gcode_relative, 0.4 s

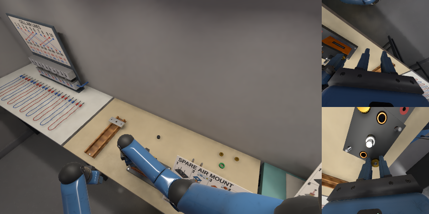R 459 112 930, 0 0 -100, -100 -10 0, 23. L 360 273 1001, 18 -3 -98, 11 99 -1, 34. Base. Camera 108 -9 1765, 67 -7 -74, -11 -99 0

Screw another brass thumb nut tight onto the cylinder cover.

T1 G91 G1 X0.6 Y-0.4 Z-0.2 A-0.1 B0.1 C-19.7 S13.6
